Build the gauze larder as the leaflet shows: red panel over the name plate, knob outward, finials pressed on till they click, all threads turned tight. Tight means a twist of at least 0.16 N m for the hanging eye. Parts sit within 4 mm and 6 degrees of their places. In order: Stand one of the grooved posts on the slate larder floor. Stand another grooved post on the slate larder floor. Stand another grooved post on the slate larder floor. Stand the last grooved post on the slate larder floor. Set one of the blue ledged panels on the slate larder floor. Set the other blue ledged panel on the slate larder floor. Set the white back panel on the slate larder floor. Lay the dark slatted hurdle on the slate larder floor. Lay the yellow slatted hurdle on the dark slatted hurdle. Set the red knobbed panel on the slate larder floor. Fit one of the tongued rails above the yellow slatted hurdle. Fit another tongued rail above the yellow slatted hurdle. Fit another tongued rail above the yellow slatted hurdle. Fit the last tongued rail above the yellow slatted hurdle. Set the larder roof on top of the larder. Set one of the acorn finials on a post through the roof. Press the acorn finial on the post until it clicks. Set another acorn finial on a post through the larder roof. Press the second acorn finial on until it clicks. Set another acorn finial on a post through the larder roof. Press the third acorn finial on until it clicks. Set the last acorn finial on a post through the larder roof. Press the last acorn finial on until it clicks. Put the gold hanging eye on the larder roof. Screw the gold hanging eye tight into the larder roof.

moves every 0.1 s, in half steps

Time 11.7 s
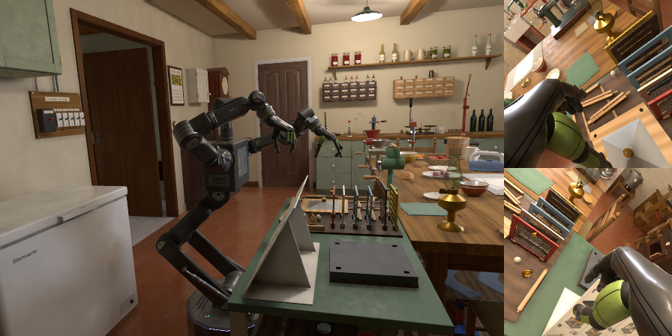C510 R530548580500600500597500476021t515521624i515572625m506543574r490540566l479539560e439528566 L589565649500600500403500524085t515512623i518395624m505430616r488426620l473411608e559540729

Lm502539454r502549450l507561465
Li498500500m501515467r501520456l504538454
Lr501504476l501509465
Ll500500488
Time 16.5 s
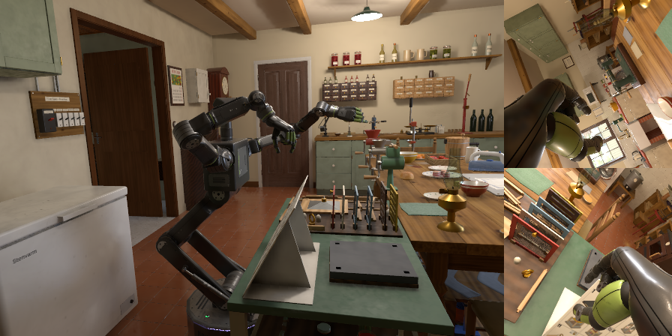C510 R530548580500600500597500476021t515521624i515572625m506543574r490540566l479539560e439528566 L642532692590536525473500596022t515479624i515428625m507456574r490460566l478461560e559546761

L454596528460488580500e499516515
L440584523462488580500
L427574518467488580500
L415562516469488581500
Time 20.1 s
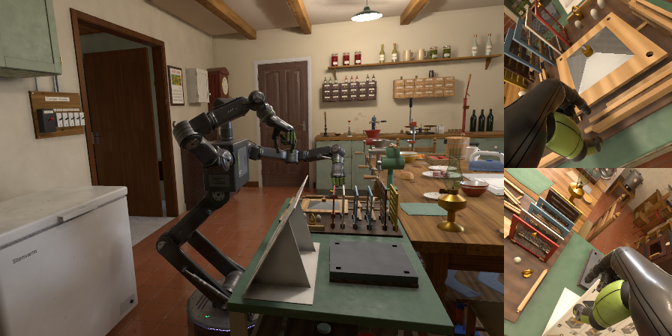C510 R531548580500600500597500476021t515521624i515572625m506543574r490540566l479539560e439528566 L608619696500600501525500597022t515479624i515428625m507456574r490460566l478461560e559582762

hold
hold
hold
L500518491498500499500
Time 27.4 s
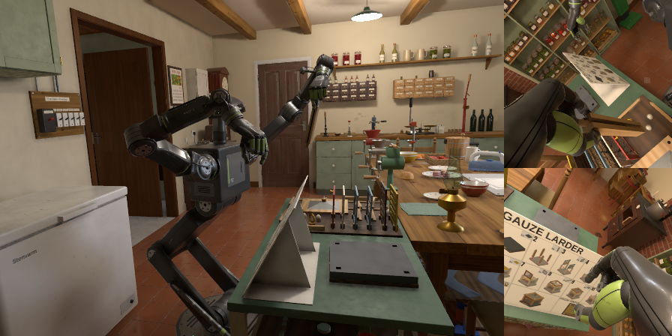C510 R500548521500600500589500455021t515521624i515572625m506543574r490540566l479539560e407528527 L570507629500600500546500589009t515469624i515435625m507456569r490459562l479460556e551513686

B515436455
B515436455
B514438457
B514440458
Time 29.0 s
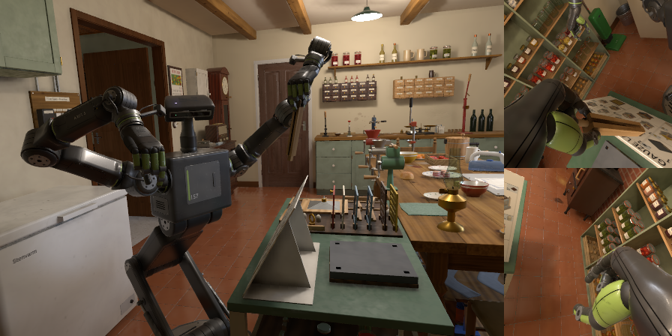C510 R438547453500600500571500430021t515521624i515572625m506543574r490540566l479539560e351527487 L538507535500600499571500570009t515469624i515435625m507456569r490459562l479460556e537513595

L521520495497494496500
L536532496495492493500
L551542498493490492500
L563552497491488491500
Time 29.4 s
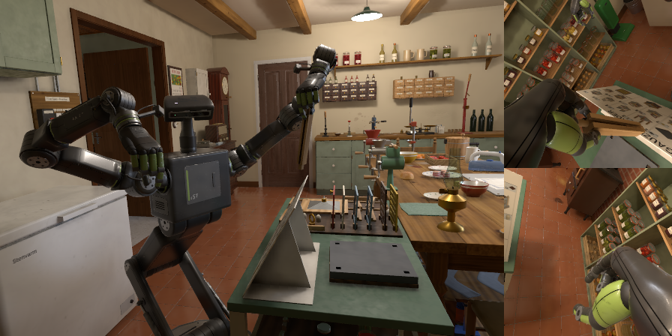C510 R437548452501600500571500430021t515521624i515572625m506543574r490540566l479539560e351528487 L547515532506600496566499575009t515469624i515435625m507456569r490459562l479460556e541517599

L573560495490484490500
L582570491489482487500e533540540
L587576490490482485500e529542540
L589578491490482485500
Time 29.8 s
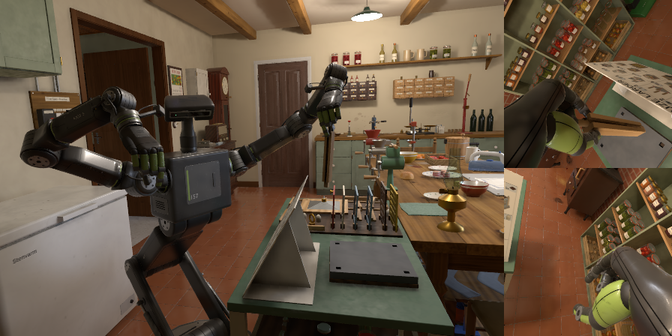C510 R437548452500600500571500430021t515521624i515572625m506543574r490540566l479539560e351528487 L565531530516598490556500583009t515469624i515435625m507456569r490459562l479460556e548526606

L591580491488480484500
L592580490489480483500
L592580490491480482500
L592580490491480482500e516540517
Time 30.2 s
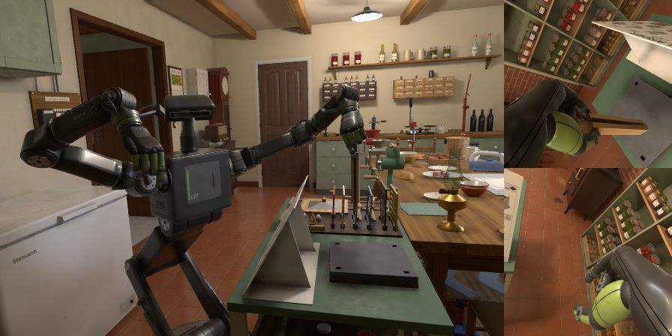C510 R437548452500600500571500430021t515521624i515572625m506543574r490540566l479539560e351528487 L585548527529595486543500590009t515469624i515435625m507456569r490459562l479460556e553536611

L590578489491480482500e513536514
L587576490491480482500e512534507
L583572489493482483500e509532500
L573562491494484486500
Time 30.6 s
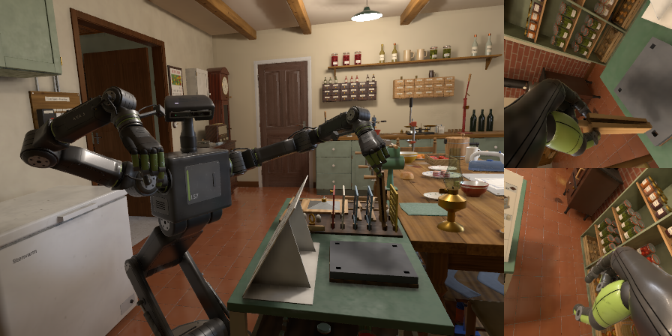C510 R438548452500600500571500430021t515521624i515572625m506543574r490540566l479539560e351528487 L605565524542590487530500595009t515469624i515435625m507456569r490459562l479460556e556543613

L559550491496488486500
L545538492497490489500
L533528497498492492500
L522518498498494495500
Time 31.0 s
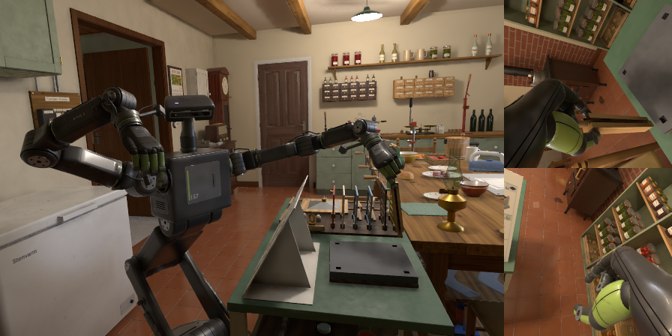C510 R438548452500600500571500430021t515521624i515572625m506543574r490540566l479539560e351528487 L614573523549586488524500597009t515469624i515435625m507456569r490459562l479460556e557548611

L516512499497496496500
L507504499
L502500501499500497500
hold
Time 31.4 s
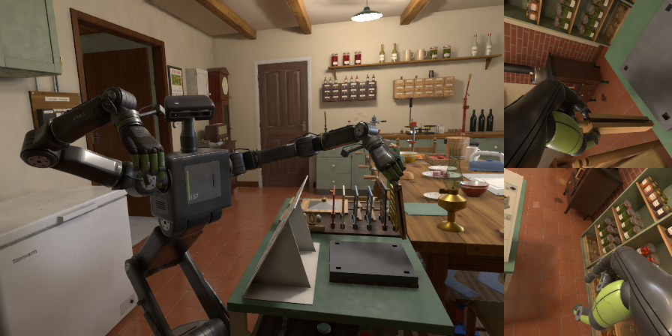C510 R438548452500600500571500430021t515521624i515572625m506543574r490540566l479539560e351528487 L616575523550586488523500597009t515469624i515435625m507456569r490459562l479460556e557549610

hold
hold
hold
L497496501
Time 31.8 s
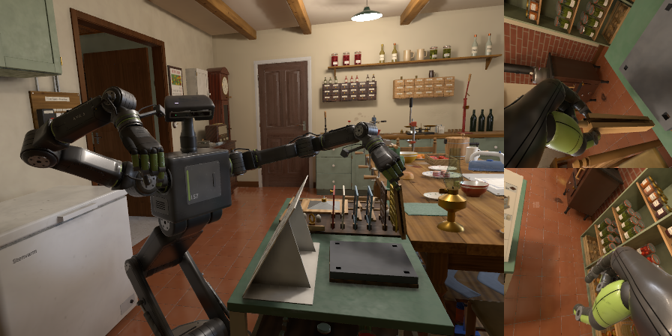C510 R438548452500600500571500430021t515521624i515572625m506543574r490540566l479539560e351528487 L616575523550586488523500597009t515469624i515435625m507456569r490459562l479460556e557549610

hold
hold
L498496504
hold
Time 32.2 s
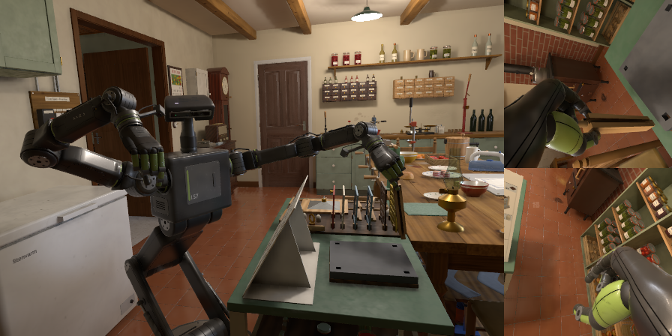C510 R437548452500600500571500430021t515521624i515572625m506543574r490540566l479539560e351528487 L616574523551585488523500597009t515469624i515435625m507456569r490459562l479460556e557549610

L499496502
L499498502501500503500
L499502502501498507500
L499504502502496510500
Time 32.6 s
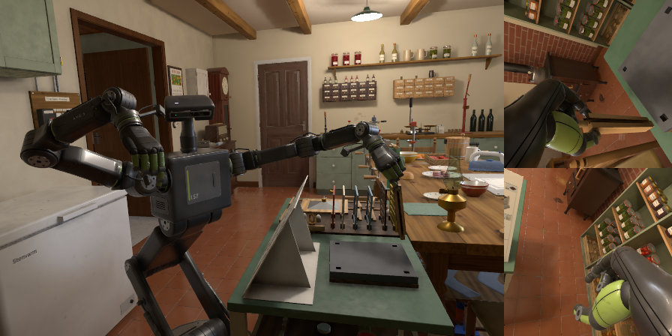C510 R438548452500600500571500430021t515521624i515572625m506543574r490540566l479539560e351528487 L616575523548587489522500598009t515469624i515435625m507456569r490459562l479460556e557549609

L499504502502496510500
L499506502502496510500
L499510502501496512500
L499510502502496510500
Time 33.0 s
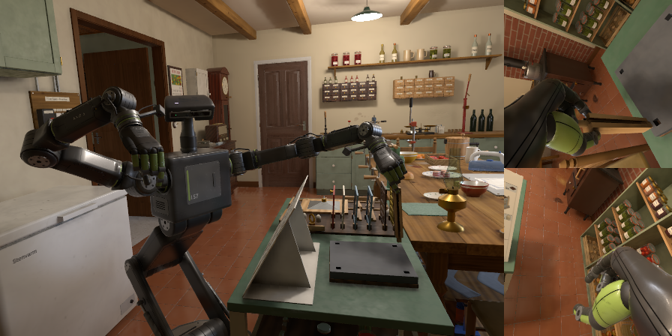C510 R437548452500600500571500430021t515521624i515572625m506543574r490540566l479539560e351528487 L615577523541591491519501598009t515469624i515435625m507456569r490459562l479460556e557549606

L499508502
L499506502499500502500
L499506502499500502500
hold
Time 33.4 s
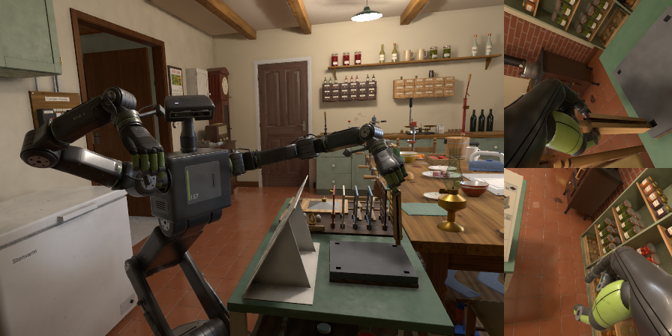C510 R437548452500600500571500430021t515521624i515572625m506543574r490540566l479539560e351528487 L616579523539592492518501598009t515469624i515435625m507456569r490459562l479460556e557550606

L499500502
hold
hold
hold
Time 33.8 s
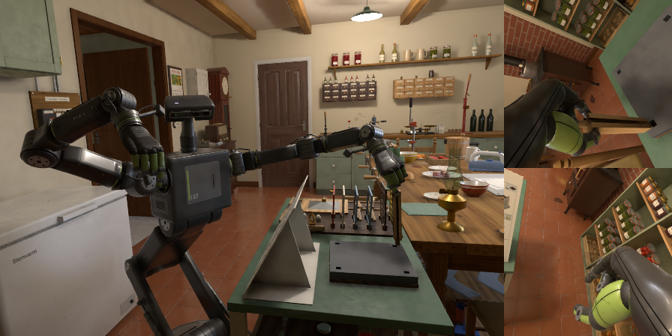C510 R437548452500600500571500430021t515521624i515572625m506543574r490540566l479539560e351528487 L616579523539592492518501598009t515469624i515435625m507456569r490459562l479460556e557551605

L494498503
L489500503
hold
L496498503t499495499i501505499r500500499l500500499
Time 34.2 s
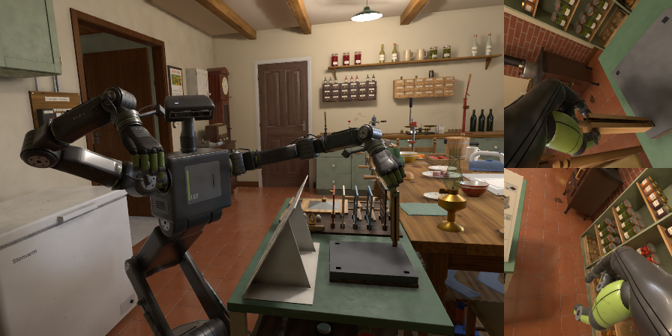C510 R437548452500600500571500430021t515521624i515572625m506543574r490540566l479539560e351528487 L614580523539592492518501598009t515469624i515435625m507456569r490459561l479460556e557551607

L495498502
L493498501
hold
hold
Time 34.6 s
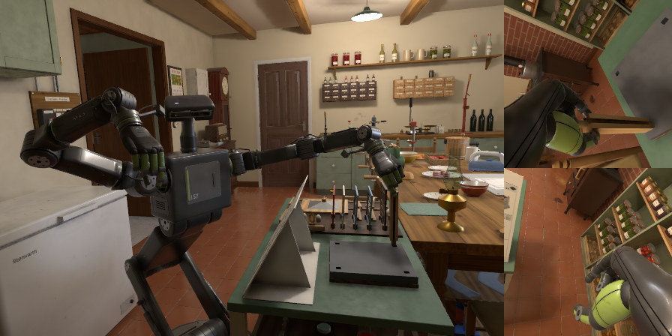C510 R437548452500600500571500430021t515521624i515572625m506543574r490540566l479539560e351528487 L614580523539592492518501598009t514469625i515435625m507456569r490459561l478460555e557551608

hold
L498498504500498500500
L495498504497496501500
hold
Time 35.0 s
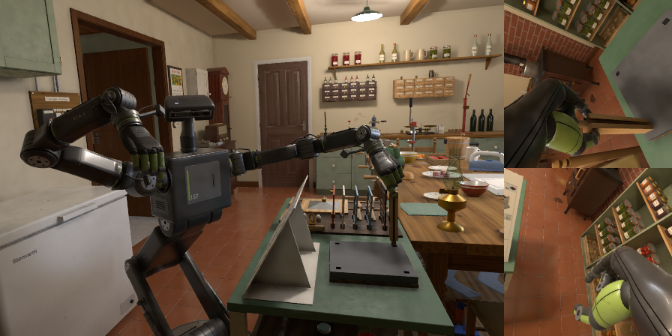C510 R437548452500600500571500430021t515521624i515572625m506543574r490540566l479539560e351528487 L613580523539592492517502599009t514469625i515435625m507456569r490459561l478460555e557551609

hold
L499498502500498500500
L499498502498496499500t501495499
hold
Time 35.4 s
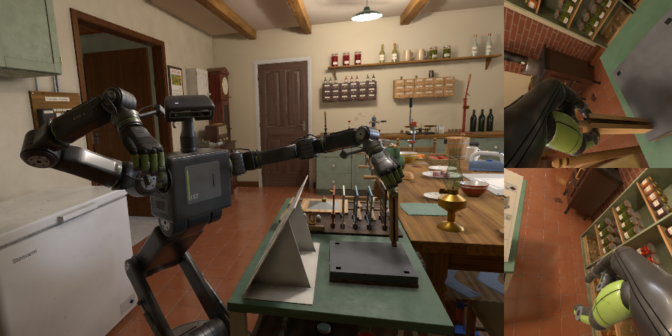C510 R438548452500600500571500430021t515521624i515572625m506543574r490540566l479539560e351528487 L613580523539592492515503599009t514469625i515435625m507456569r490459561l478460555e557551609

hold
hold
hold
L497502501
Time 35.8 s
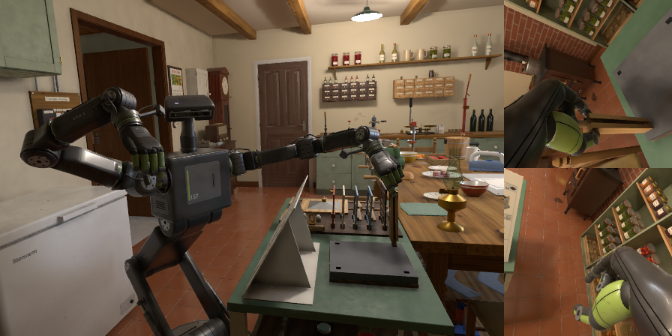C510 R438548452500600500571500430021t515521624i515572625m506543574r490540566l479539560e351528487 L613580523539592492515503599009t514469625i515435625m507456569r490459561l478460555e557551610

L499508502
L498510504
L498508504
hold
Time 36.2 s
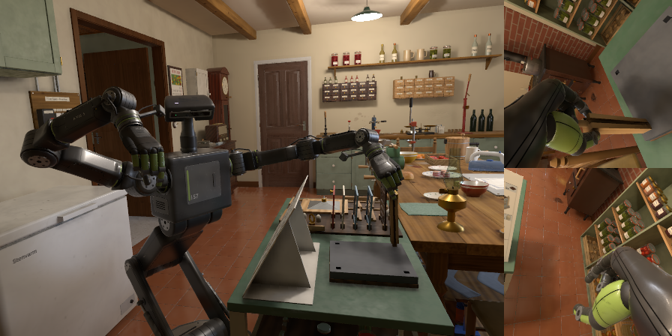C510 R438548452500600500571500430021t515521624i515572625m506543574r490540566l479539560e351528487 L613582523539592492515503599009t514469625i515435625m507456569r490459561l478460555e558552610

hold
hold
L508500498
L515506497502502501500
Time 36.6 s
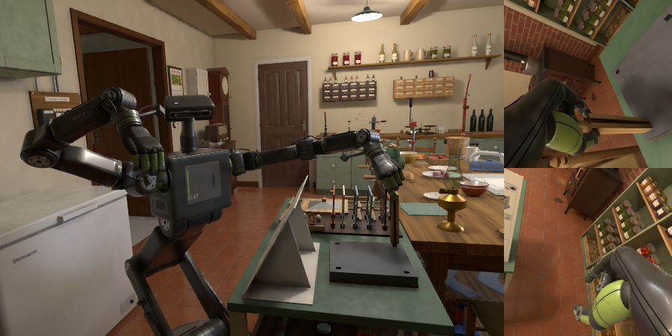C510 R437548452500600500571500430021t515521624i515572625m506543574r490540566l479539560e351528487 L614583523539592492515503599009t514469625i515435625m507456569r490459561l478460555e558552610

L511514497t502495498i500504499
L504516500e499498497
L499510502e500500504
Le500502504
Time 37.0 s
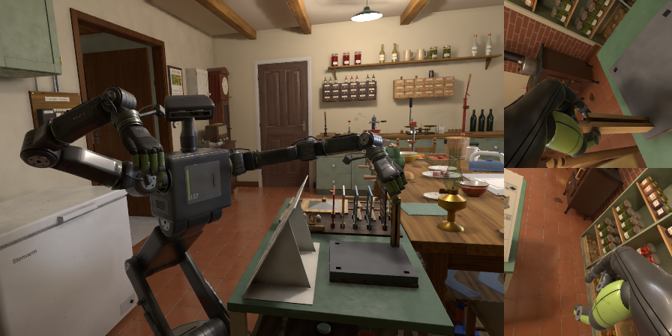C510 R437548452500600500571500430021t515521624i515572625m506543574r490540566l479539560e351528487 L615586522539592492516502599009t516469624i515435625m507456569r490459561l478460555e558553608

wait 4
Lt500498500i501502500
Lt501500500i500501500
Lt500502500i500498500
Lt500504500i500496500
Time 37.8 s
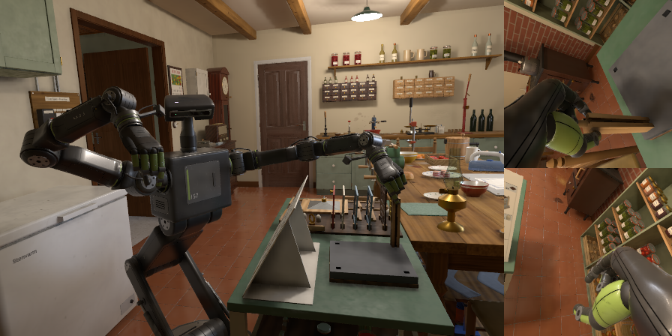C510 R437548452500600500571500430021t515521624i515572625m506543574r490540566l479539560e351528487 L615586522539592492516502599010t516470624i515434626m507456569r490459561l478460555e558553608

Lt500511500i500490500m500500501r500500501l500500501
Lm500500502r500500502l500500502
Li500495500m500500503r500500504l500500503
Lm500500504r500500504l500500502
